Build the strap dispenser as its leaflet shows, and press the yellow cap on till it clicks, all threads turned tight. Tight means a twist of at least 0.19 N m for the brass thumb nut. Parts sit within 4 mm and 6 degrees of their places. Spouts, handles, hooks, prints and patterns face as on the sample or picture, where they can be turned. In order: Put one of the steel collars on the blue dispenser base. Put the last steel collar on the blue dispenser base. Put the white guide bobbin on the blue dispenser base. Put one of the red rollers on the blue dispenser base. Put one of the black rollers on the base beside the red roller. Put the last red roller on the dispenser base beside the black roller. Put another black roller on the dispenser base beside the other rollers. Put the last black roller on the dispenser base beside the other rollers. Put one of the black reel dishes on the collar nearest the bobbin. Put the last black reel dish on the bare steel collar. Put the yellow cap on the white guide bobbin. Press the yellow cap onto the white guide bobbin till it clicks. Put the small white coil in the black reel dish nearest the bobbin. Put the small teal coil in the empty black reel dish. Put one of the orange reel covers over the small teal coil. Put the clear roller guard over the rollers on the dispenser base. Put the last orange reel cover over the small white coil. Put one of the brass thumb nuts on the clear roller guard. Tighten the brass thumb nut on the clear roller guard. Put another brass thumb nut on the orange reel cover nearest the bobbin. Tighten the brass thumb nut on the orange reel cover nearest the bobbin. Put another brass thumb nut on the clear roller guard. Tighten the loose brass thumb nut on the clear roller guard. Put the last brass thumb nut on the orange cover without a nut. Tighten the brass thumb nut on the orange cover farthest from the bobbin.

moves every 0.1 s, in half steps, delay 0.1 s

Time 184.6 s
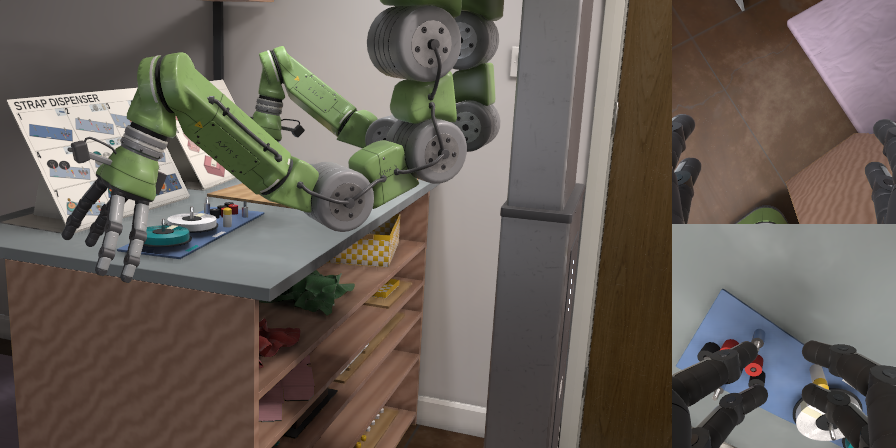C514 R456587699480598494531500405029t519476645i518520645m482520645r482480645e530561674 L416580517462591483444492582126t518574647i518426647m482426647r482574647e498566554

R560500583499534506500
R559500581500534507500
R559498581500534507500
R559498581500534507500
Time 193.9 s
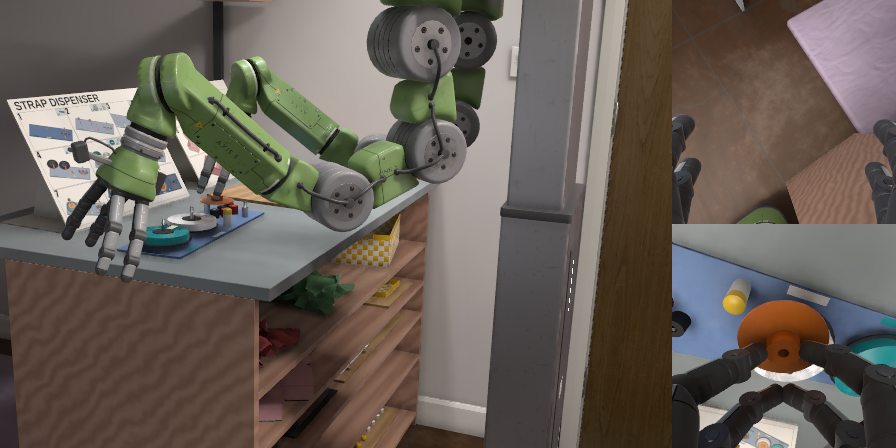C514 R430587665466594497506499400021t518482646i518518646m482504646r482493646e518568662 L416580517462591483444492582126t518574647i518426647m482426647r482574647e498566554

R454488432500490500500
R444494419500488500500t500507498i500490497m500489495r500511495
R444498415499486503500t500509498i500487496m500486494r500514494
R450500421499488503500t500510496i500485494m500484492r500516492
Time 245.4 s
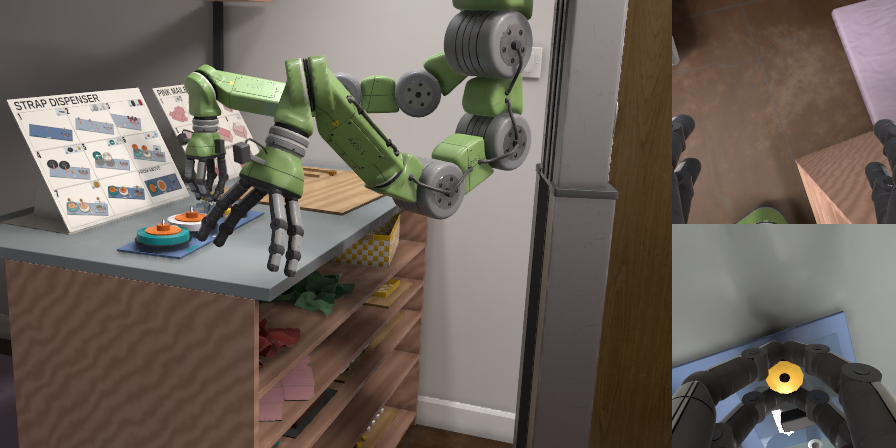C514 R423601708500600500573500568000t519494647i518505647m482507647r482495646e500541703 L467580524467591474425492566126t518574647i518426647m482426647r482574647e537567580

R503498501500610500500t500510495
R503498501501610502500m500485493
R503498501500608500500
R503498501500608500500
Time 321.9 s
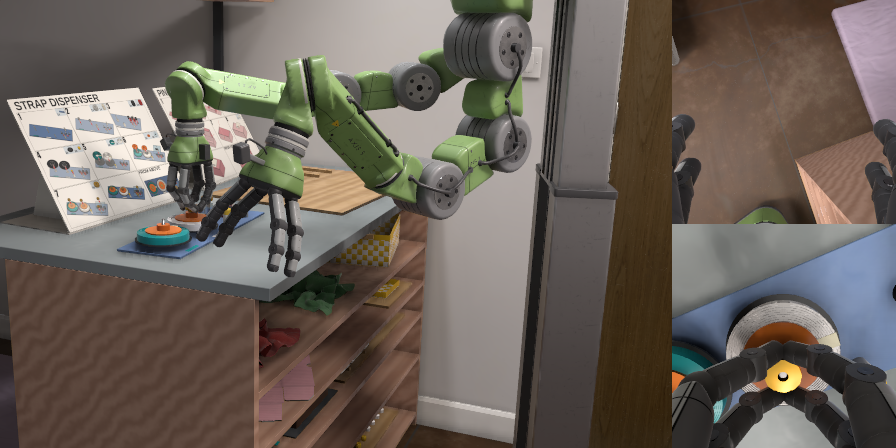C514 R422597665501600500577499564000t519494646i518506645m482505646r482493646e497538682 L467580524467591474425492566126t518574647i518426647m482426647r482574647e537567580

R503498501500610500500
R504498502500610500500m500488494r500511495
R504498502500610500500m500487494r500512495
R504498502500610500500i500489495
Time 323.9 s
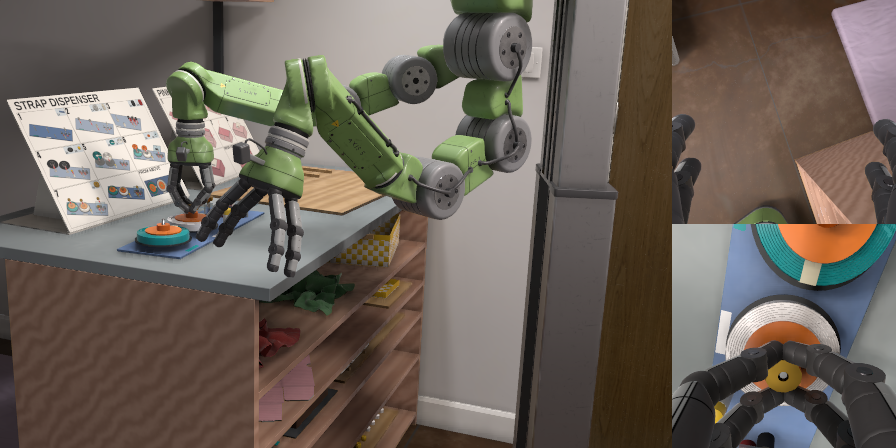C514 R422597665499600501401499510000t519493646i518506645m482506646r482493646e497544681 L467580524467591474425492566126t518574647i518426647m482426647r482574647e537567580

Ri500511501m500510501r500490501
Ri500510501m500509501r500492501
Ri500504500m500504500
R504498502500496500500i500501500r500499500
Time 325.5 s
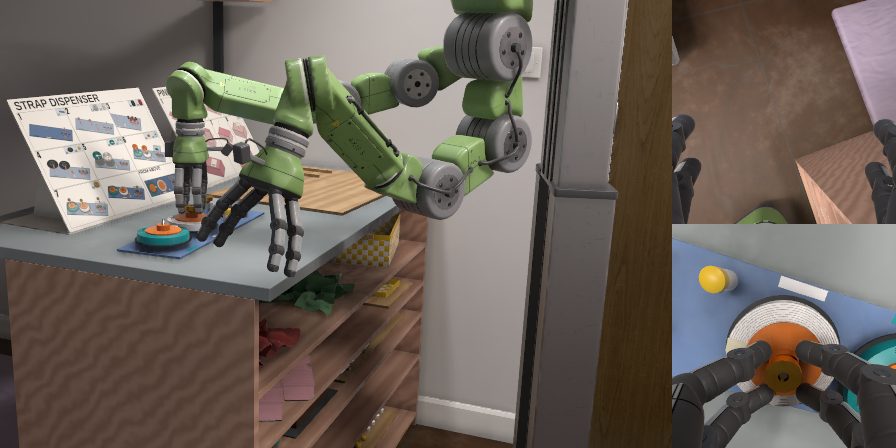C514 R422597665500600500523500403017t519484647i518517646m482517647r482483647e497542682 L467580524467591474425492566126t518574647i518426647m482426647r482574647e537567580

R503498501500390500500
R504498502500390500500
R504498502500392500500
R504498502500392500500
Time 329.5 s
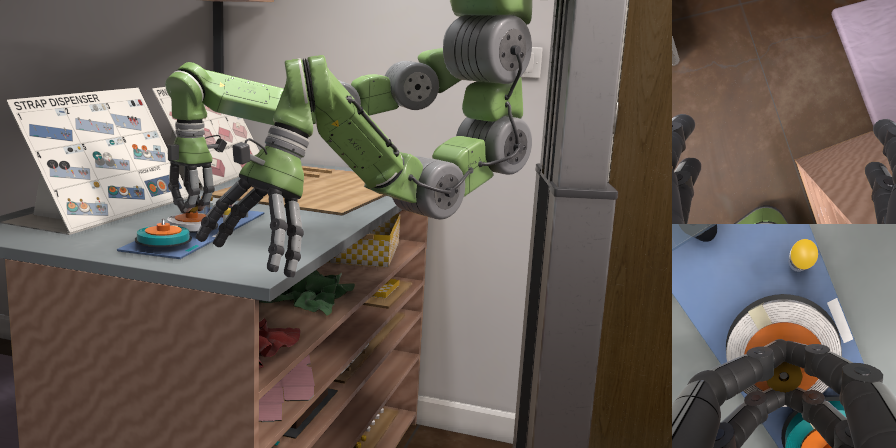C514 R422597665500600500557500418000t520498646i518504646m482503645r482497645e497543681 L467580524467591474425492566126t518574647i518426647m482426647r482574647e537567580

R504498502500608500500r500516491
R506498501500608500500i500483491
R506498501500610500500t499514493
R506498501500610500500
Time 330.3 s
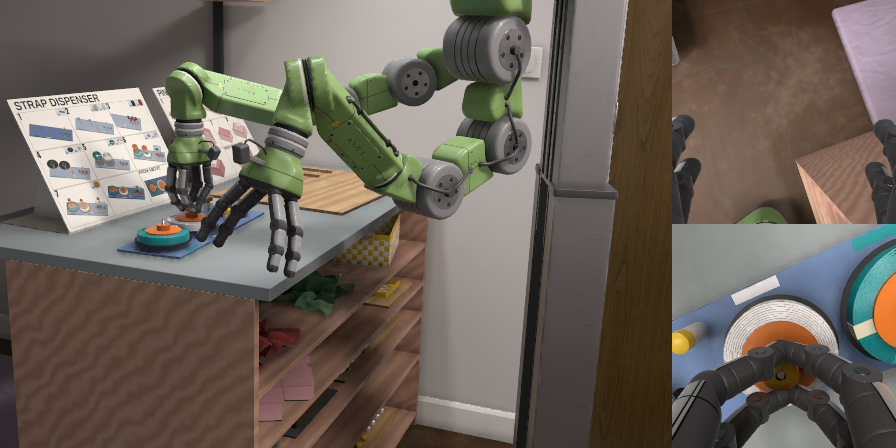C514 R421597664500600500435500424000t520498646i518504646m482508647r482499644e497544681 L466580524467591474425492566126t518574647i518426647m482426647r482574647e537567580

hold
R504496502
hold
R507498503
hold
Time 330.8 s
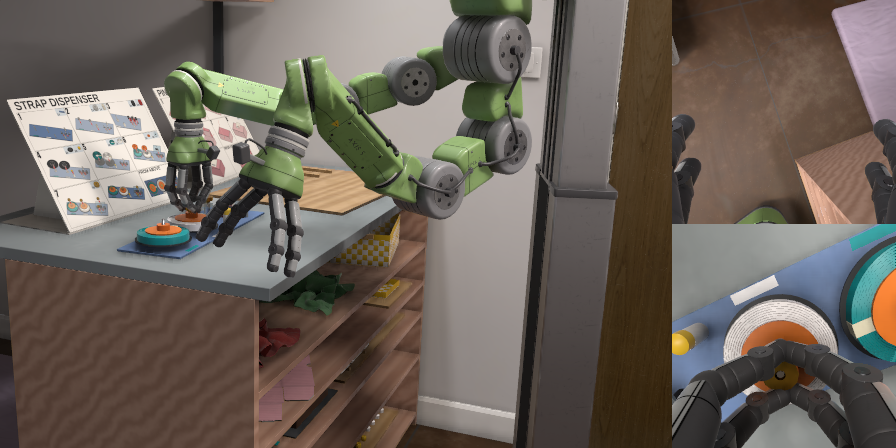C514 R421597664500600500435500424000t520498646i518504646m482508647r482499644e497543681 L467580524467591474425492566126t518574647i518426647m482426647r482574647e537567580

hold
R507498503500496500500t498508495i500488493m500483491r500510494
R508498505500492500500t499496499i500500498m500496496r500497499
R508498505500492500500t499486501i500511501m500507499r500486502
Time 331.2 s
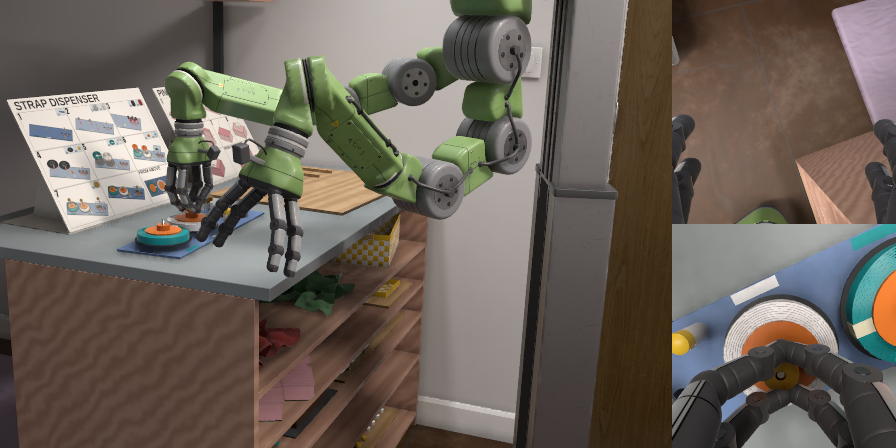C514 R421597664500600500437500422000t520499645i518505645m482509647r482499644e497544681 L466580524467591474425492566126t518574647i518426647m482426647r482574647e537567580

Rt499482502i500514502m500509500r500484503
Rt499484501i500514502r500483503
Ri500506501r500488502
Rt500499500i500501500m500501500r500497500
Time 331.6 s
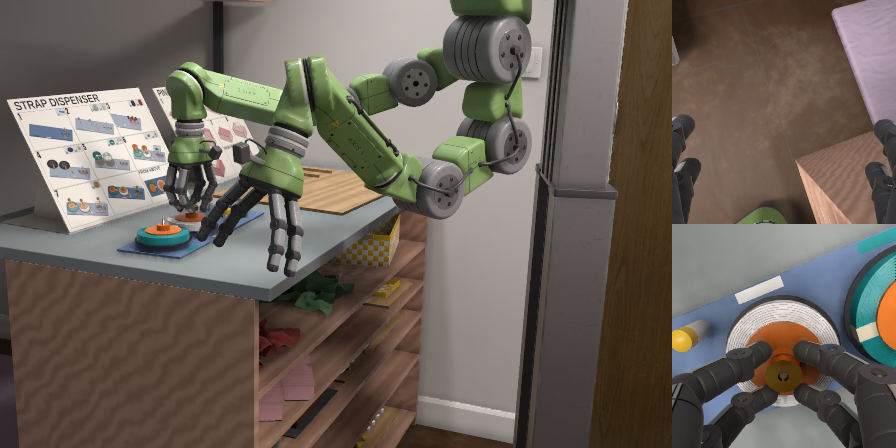C514 R422597665500600500439500421022t519480646i518518647m482517647r482483646e497544681 L467580524467591474425492566126t518574647i518426647m482426647r482574647e537567580

Rt500503500r500501500
Rr500503500
Ri500499500
Rt500497500i500502500m500503500r500498500
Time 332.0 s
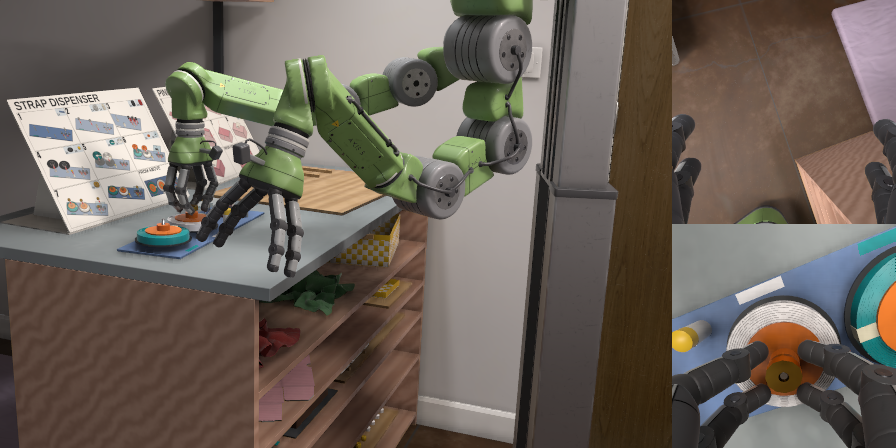C514 R422597665500600500439500421020t519482646i518518647m482517647r482482647e497544681 L466580524467591474425492566126t518574647i518426647m482426647r482574647e537567580

R504496502498500501500t500493501i500507500m500508500r500492500
Rm500507500
R504498502499506503500t500496500r500495500
R502498503501512502500
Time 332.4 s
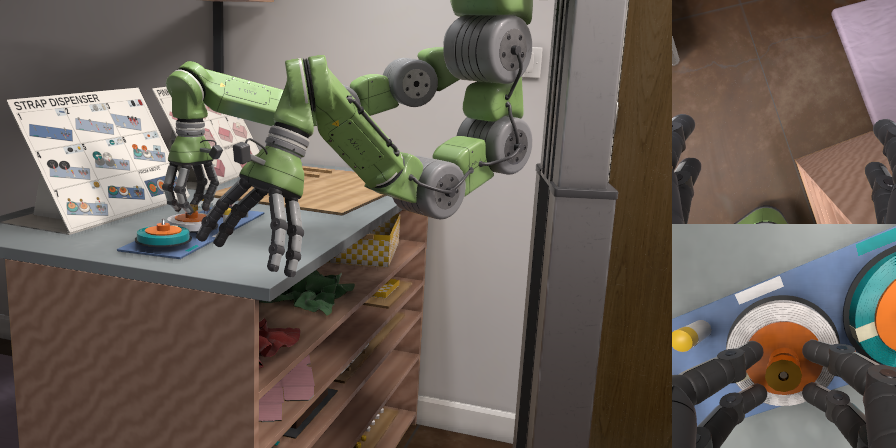C514 R422597665500600499438499421032t519476647i518524647m482524647r482476647e497545682 L467580524467591474425492566126t518574647i518426647m482426647r482574647e537567580

R498500508500510500500
R490498514
R488498515
R490496514
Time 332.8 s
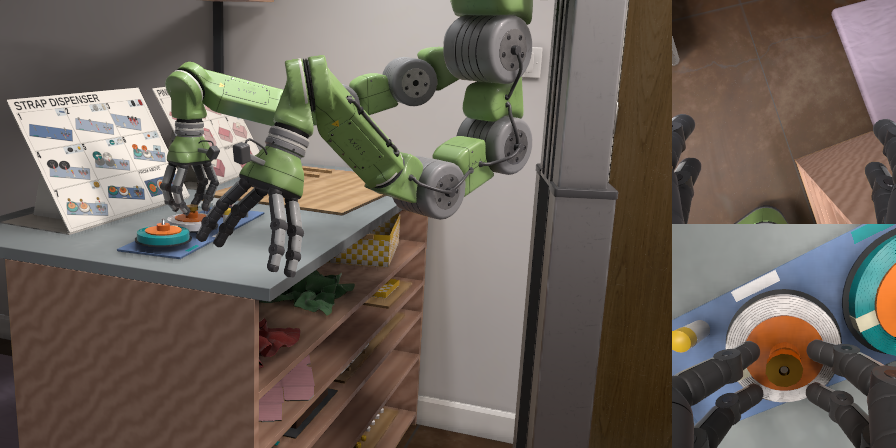C514 R420597666499600500434499425034t519475646i518525647m482525647r482475647e496542682 L467580524467591474425492566126t518574647i518426647m482426647r482574647e537567580

R495498508
hold
R504498502
hold
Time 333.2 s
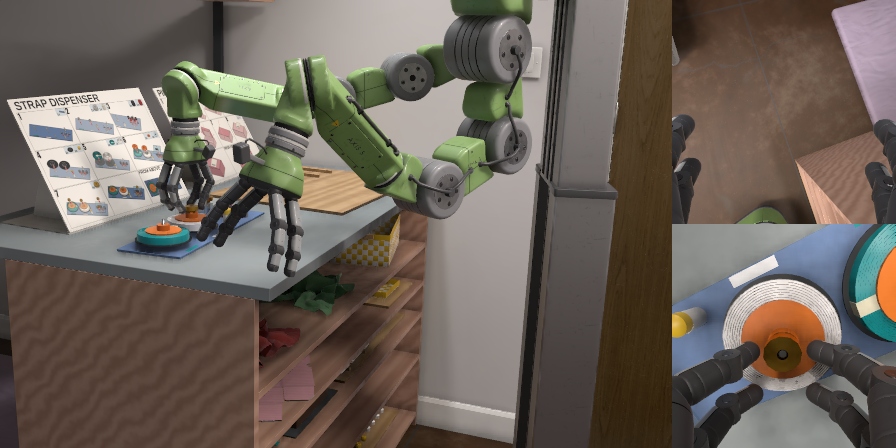C514 R419597668499600500434499425034t519475646i518525647m482525647r482475647e495540683 L467580524467591474425492566126t518574647i518426647m482426647r482574647e537567580

Rt500501500i500498500m500498500r500502500
Rt500504499i500494498m500494498r500506498
R502498503t500501500i500498500m500499500r500501500
Rt500504500i500495500m500495500r500504500
Rr500503501
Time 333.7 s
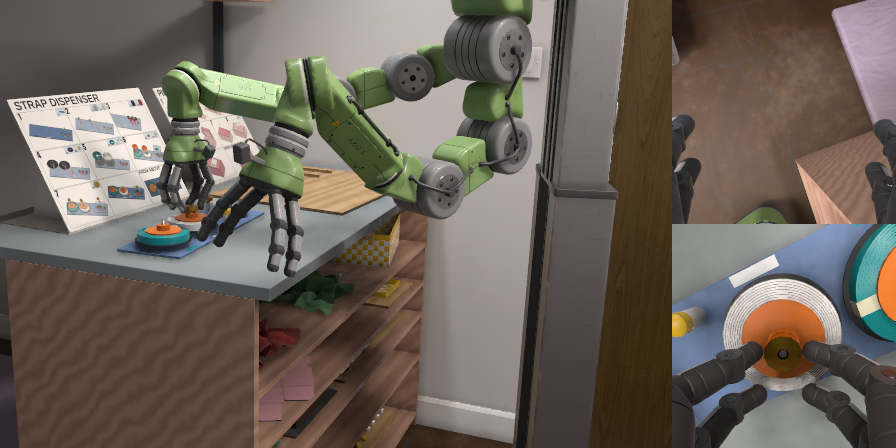C514 R418597668499600500434499425028t519477646i518522646m482522646r482478646e495540683 L467580524467591474425492566126t518574647i518426647m482426647r482574647e537567580

Rt500504500i500495500m500495500r500504500
Rt500499500i500500499m500495500r500505500
R504500502m500495500r500505500
Rm500495500r500505500
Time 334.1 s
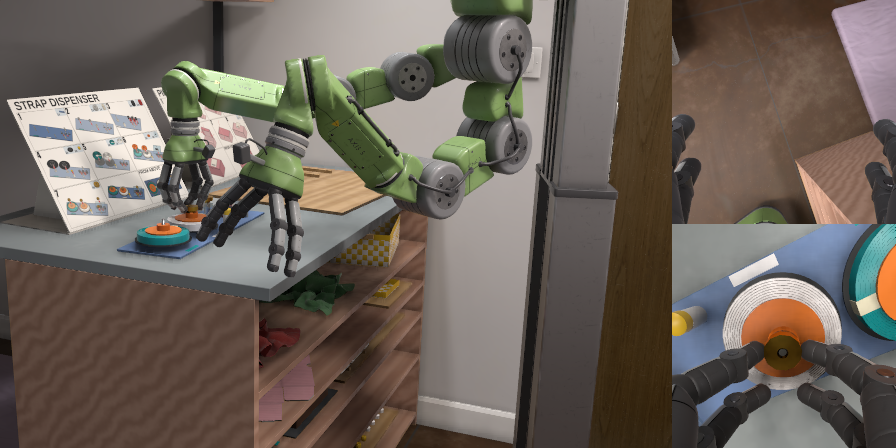C514 R418597668499600500434499425026t519479647i518520647m482516646r482483647e495540683 L467580524467591474425492566126t518574647i518426647m482426647r482574647e537567580

Rm500495500r500505500
Ri500501501m500495500r500505500
Rm500495500r500505500
Rm500495500r500505500
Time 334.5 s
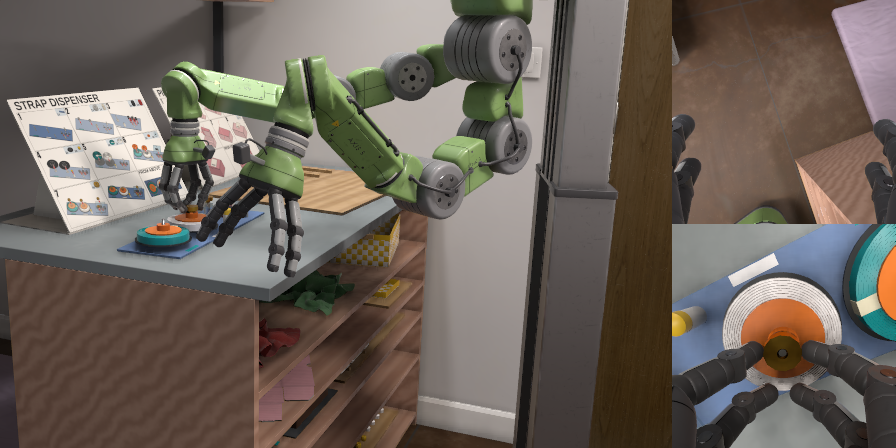C514 R418597668499600500434499425027t519478646i518521646m482510647r482489647e495540683 L467580524467591474425492566126t518574647i518426647m482426647r482574647e537567580

Rm500495500r500505500
Ri500498500m500497500
Rt500512496i500481493m500484491r500516491
Rt500501500i500498499m500498499r500502499
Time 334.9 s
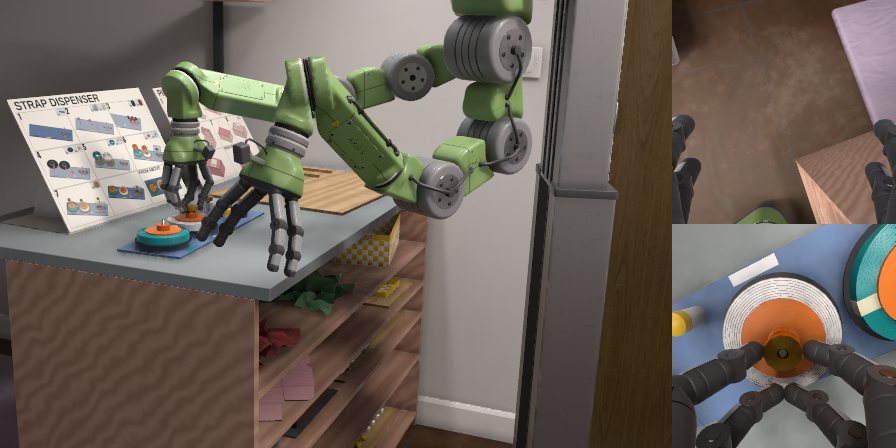C514 R418597668499600500434499425026t519478646i518520647m482506647r482493647e495540683 L467580524467591474425492566126t518574647i518426647m482426647r482574647e537567580

Rt500504499i500493498m500492497r500508497
Rt500516493i500475489m500476486r500525486
Rt500528486i500460477m500462472r500539472
Rt500531483i500456472m500458466r500542466
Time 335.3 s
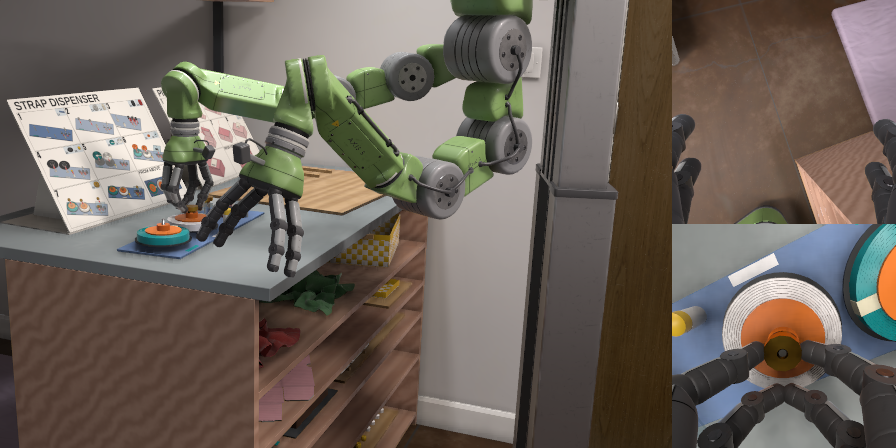C514 R418598668499600500434499425020t519481645i518518646m482505646r482495646e495540683 L467580524467591474425492566126t518574647i518426647m482426647r482574647e537567580

hold
R505496504500500500500t500530484
hold
R504496502m500459467
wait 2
R505496504500512500500
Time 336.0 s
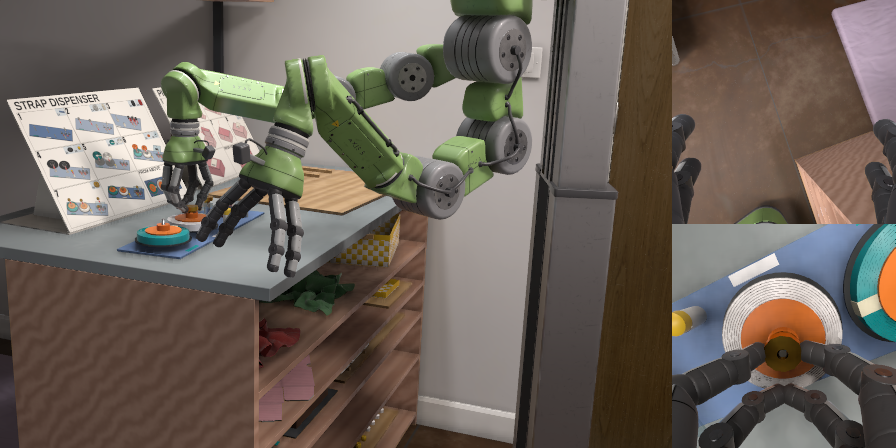C514 R418598668499600500435499424020t518482645i518518646m482504646r482495646e495540683 L467580524467591474425492566126t518574647i518426647m482426647r482574647e537567580

R506496506500526500500
R509496506500534500500
R509496506500534500500
R506496506500524500500
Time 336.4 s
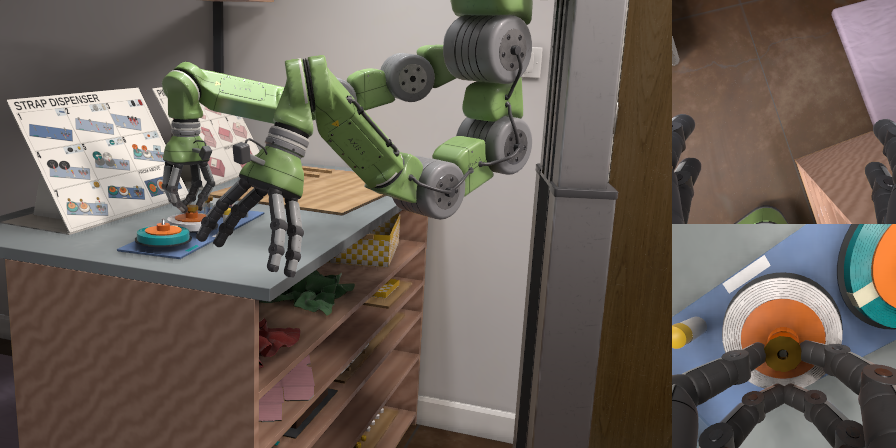C514 R419598668499600500421499438020t518482645i518518646m482504646r482495646e495542683 L467580524467591474425492566126t518574647i518426647m482426647r482574647e537567580

R505496504
hold
hold
R508496505500518500500
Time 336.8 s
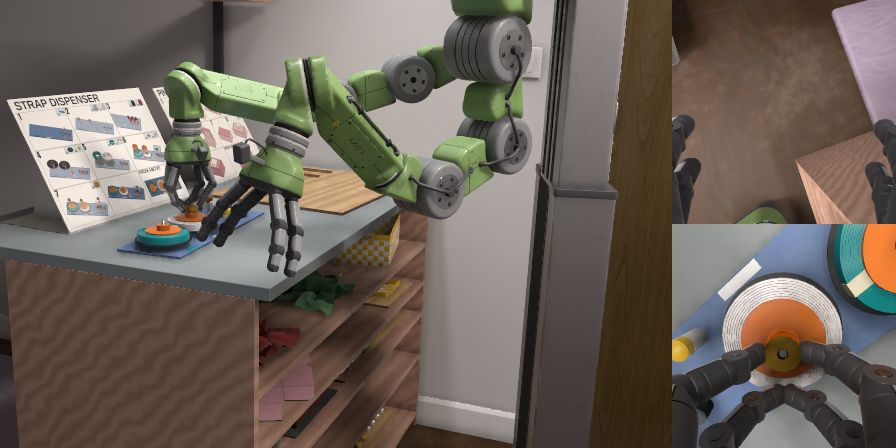C514 R419598669499600500417500444020t518482645i518518646m482504646r482495646e496542683 L467580524467591474425492566126t518574647i518426647m482426647r482574647e537567580

R509496506500532500500
R508496505499522498500
hold
R504496502500502500500
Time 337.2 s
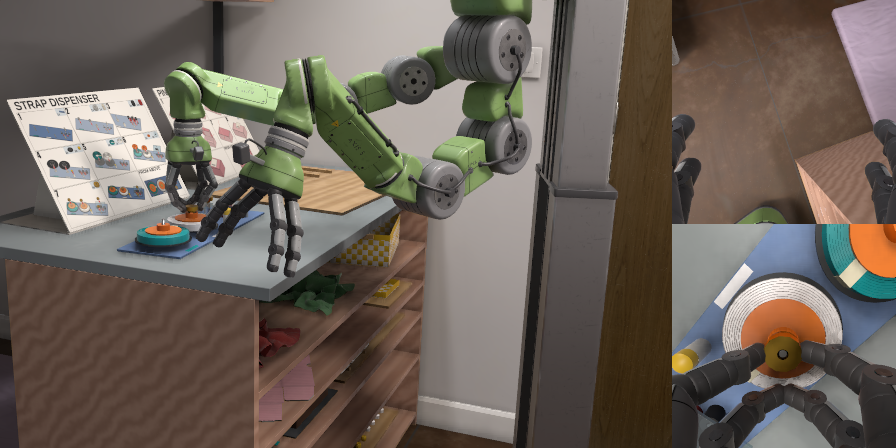C514 R420598669500600500410500456020t518482645i518518646m482504646r482495646e496543683 L467580524467591474425492566126t518574647i518426647m482426647r482574647e537567580

hold
R505496504500504500500
R507496503500518500500
R508496505500530500500
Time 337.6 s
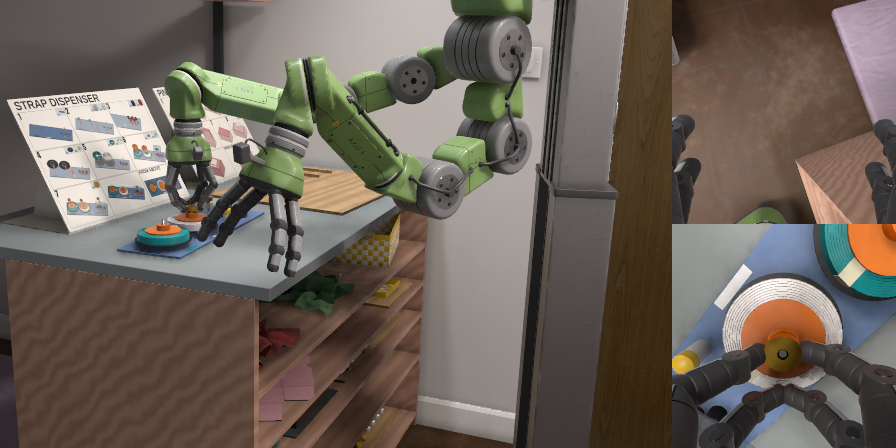C514 R420598669500600500408500461020t518482645i518518646m482504646r482495646e496543683 L467580524467591474425492566126t518574647i518426647m482426647r482574647e537567580

R508496505498522501500i499457472
R505496504500510500500i499457472
Ri498457472
Ri498457472
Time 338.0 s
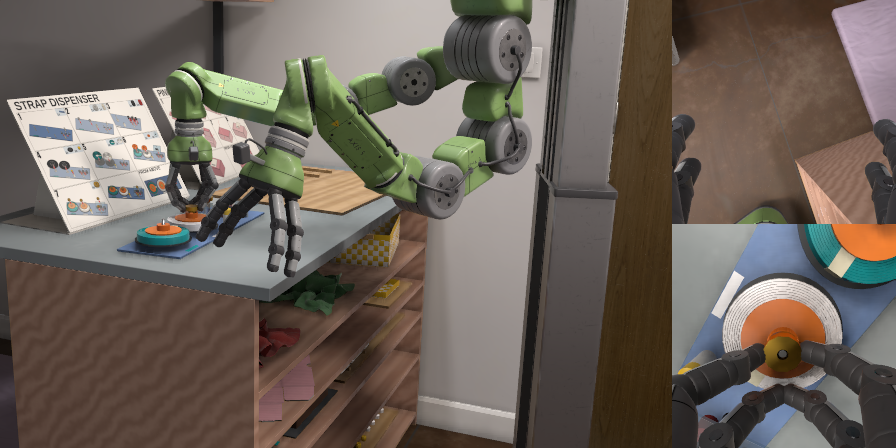C514 R420598669500600501405500470020t517481645i518518646m482504646r482495646e496544683 L467580524467591474425492566126t518574647i518426647m482426647r482574647e537567580

Ri498457472
Ri498457472
R504496502498496501500i498457472
R501496502498486501500i498457472
R501496502500484500500t501516493i499476489m500476486r500524486
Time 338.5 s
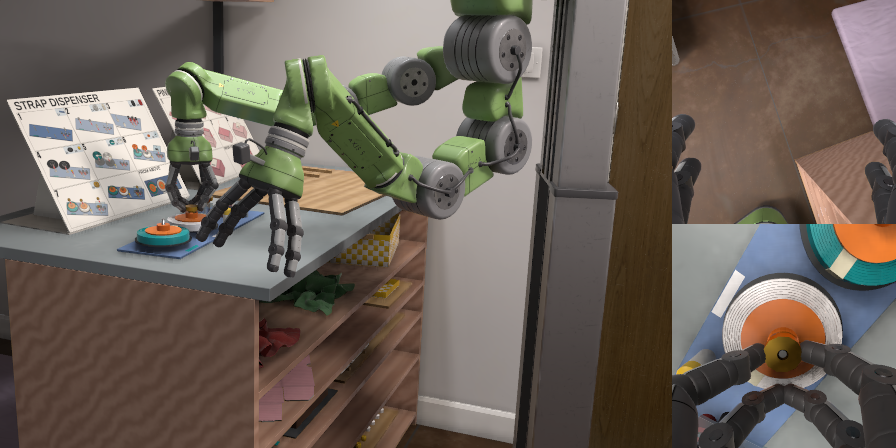C514 R420598669499600500407499464020t518482645i518517646m482504646r482495646e496544684 L467580524467591474425492566126t518574647i518426647m482426647r482574647e537567580

Rt499500500i500500501m500499500r500501500
Rt499499500i500501500m500501500r500499500
Rt500499500i500501500m500501500r500499500
Rt500499499i500501499m500501499r500499499
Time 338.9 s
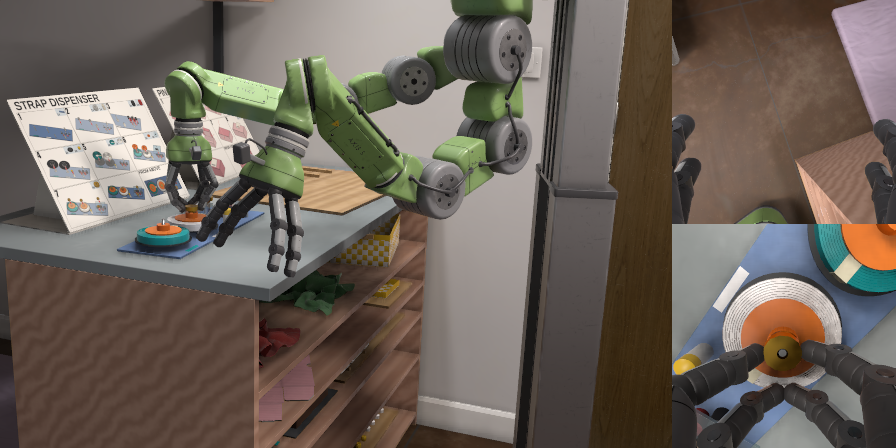C514 R420597669499600500408500461025t517479645i518521646m482507646r482492647e496543683 L467580524467591474425492566126t518574647i518426647m482426647r482574647e537567580

Rt500498499i500502499m500502499r500498499
Rt500491501i500507500m500511500r500489500
Rt501492501i500507500m500517500r500483500
Rt501495501i500504500
Rt501500500i500500501m500509500r500491500
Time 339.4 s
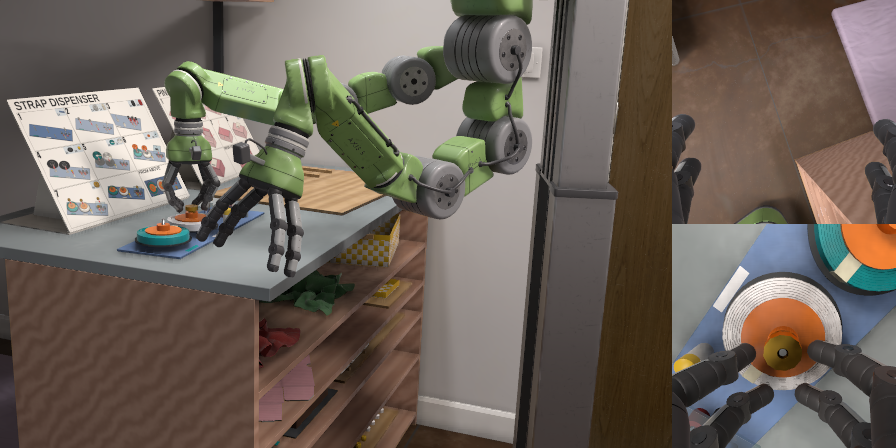C514 R420597669499600500408500461039t518471646i518527646m482521646r482479646e496543683 L467580524467591474425492566126t518574647i518426647m482426647r482574647e537567580

Rt500503501
Rt500504500i500498500
Rt500503500
hold
hold
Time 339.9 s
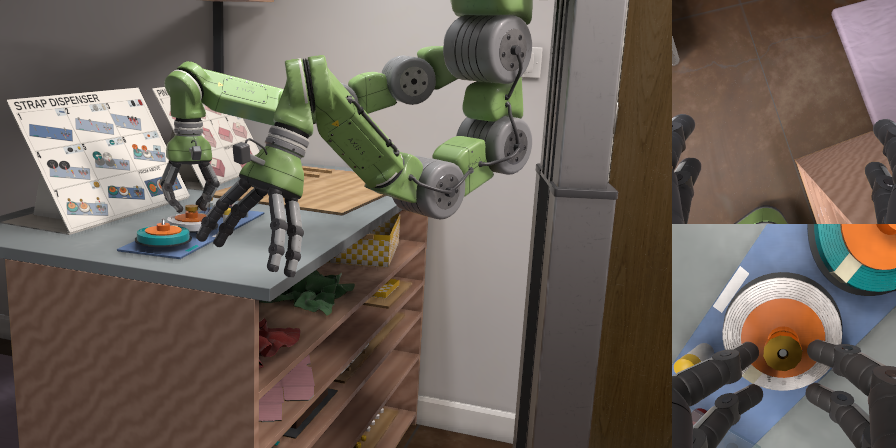C514 R420597669500600500408500461034t518475646i518525646m482525646r482475646e496543683 L467580524467591474425492566126t518574647i518426647m482426647r482574647e537567580

hold
hold
R506498501
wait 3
R505480504
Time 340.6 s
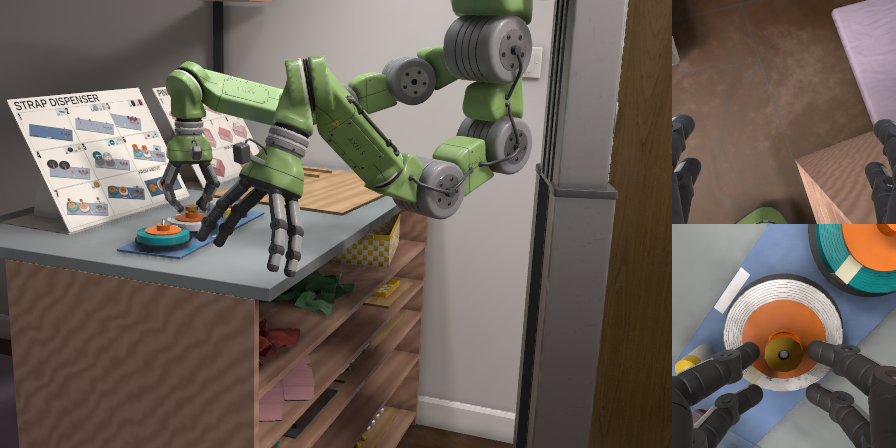C514 R420597669499600500408500461034t518475646i518525646m482525646r482475646e496543683 L467580524467591474425492566126t518574647i518426647m482426647r482574647e537567580

R509462513t500498500i500503500m500503500r500498500
R523456540500502500500
R536462567503504501500
R546480587506506501500t500499500r500499500
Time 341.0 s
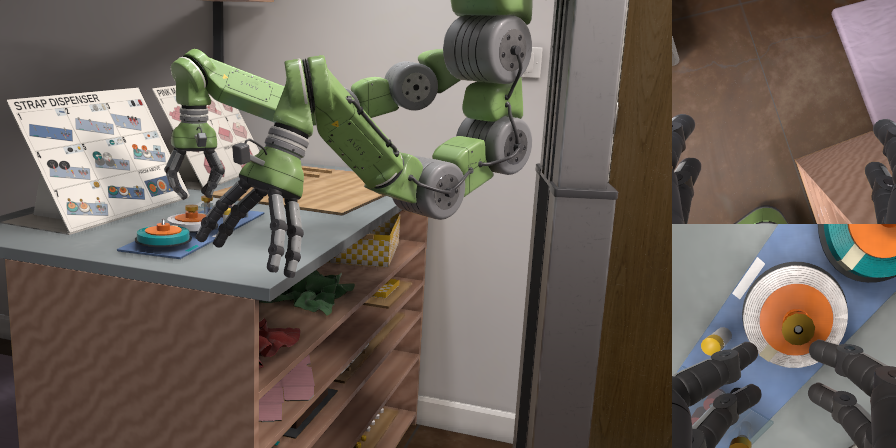C514 R424589677499600501407499463038t518473646i518527646m482527646r482473646e499548687 L467580524467591474425492566126t518574647i518426647m482426647r482574647e537567580

R552494597506506501500
R553502599504506500500
R552504600504506500500
R552504600506506498500
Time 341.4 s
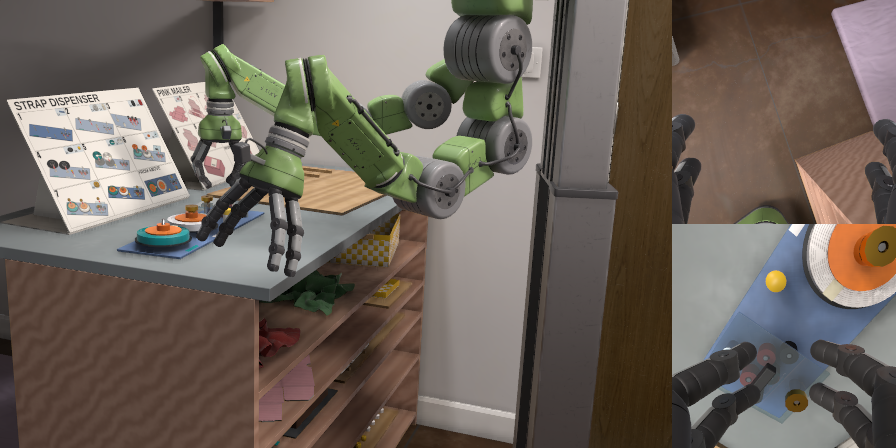C514 R435589697497600504406499467039t518473646i518528646m482527646r482473646e508556697 L467580524467591474425492566126t518574647i518426647m482426647r482574647e537567580

R552502600507506500500
R552502600507506500500
R552504600506508498500
R552504600504508500500
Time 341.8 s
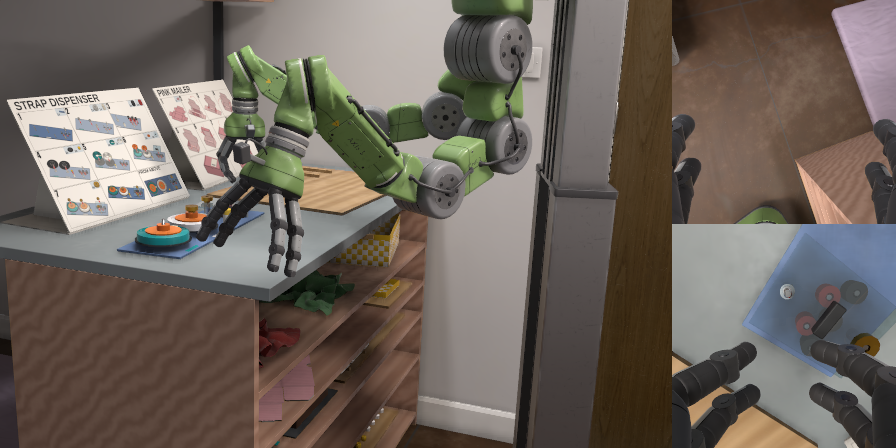C514 R446590719497600509404499471039t518473646i518528646m482528646r482473646e519558705 L467580524467591474425492566126t518574647i518426647m482426647r482574647e537567580

R552504600506506501500
R552504600507506500500
R552502597507506500500
R551502595506506501500
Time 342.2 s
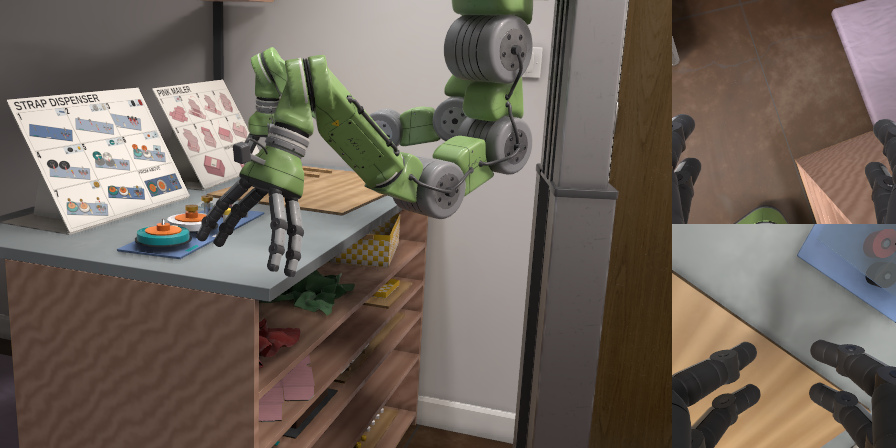C514 R458590740496599513403499476039t518473646i518528646m482528646r482473646e527561712 L467580524467591474425492566126t518574647i518426647m482426647r482574647e537567580

R550502596504506500500
R550504596506506498500
R550502596507508500500
R551504595506508501500
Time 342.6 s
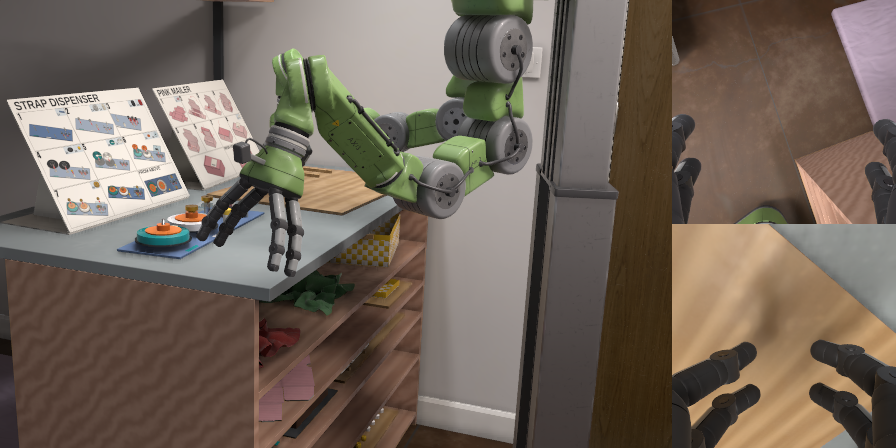C514 R469591761496599516402500481039t518473646i518528646m482528646r482473646e532564719 L467580524467591474425492566126t518574647i518426647m482426647r482574647e537567580

R551502598506506501500
R550502596507506500500
R551502595507506500500
R551502595507506500500
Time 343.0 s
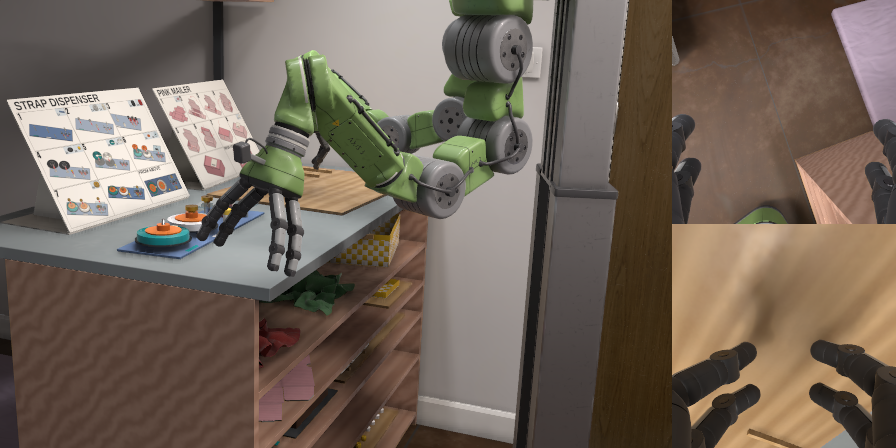C514 R480592783497598520401500485039t518473646i518528646m482528646r482473646e536566727 L467580524467591474425492566126t518574647i518426647m482426647r482574647e537567580

R550500596507506500500
R548502595506506501500
R550502594506506501500
R550502594507506500500
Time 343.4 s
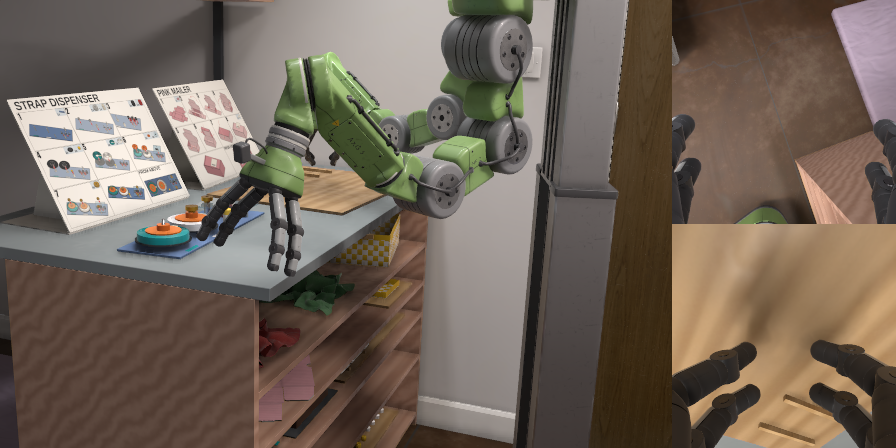C514 R491593804497597524401500490039t518473646i518528646m482528646r482473646e539566737 L467580524467591474425492566126t518574647i518426647m482426647r482574647e537567580

R550502594507506500500
R551502595507506500500
R550502596507506500500
R548502595506508501500
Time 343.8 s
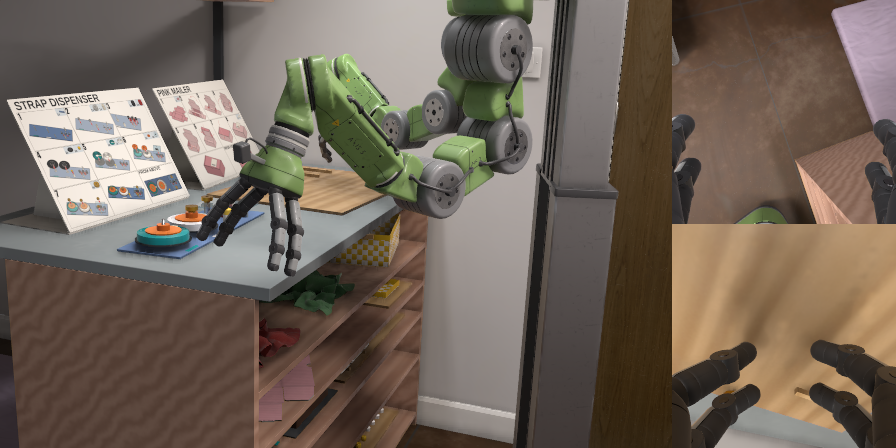C514 R503594825499596528400501494039t518473646i518528646m482528646r482473646e541563748 L467580524467591474425492566126t518574647i518426647m482426647r482574647e537567580

R549500592506508501500
R549500592507506500500
R546502587507504500500
R539506572506504501500
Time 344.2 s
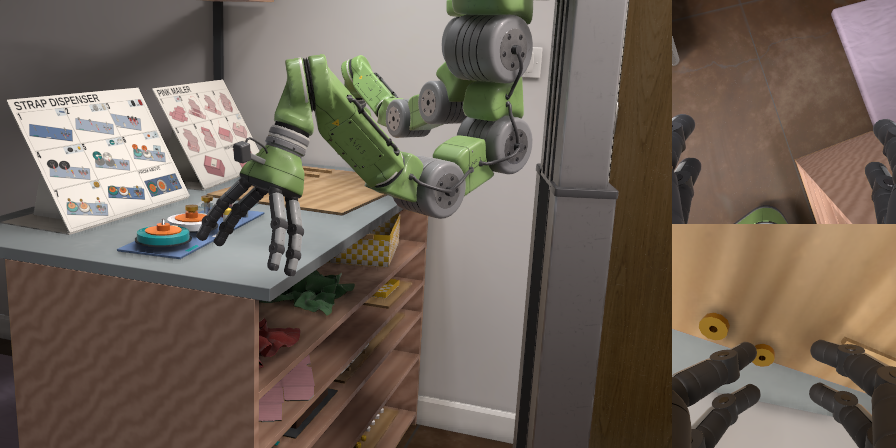C514 R513594846500595531400501499039t518473646i518528646m482528646r482473646e544556759 L467580524467591474425492566126t518574647i518426647m482426647r482574647e537567580

R530510554506504501500
R515516528
R504520507
R499514498503500501500
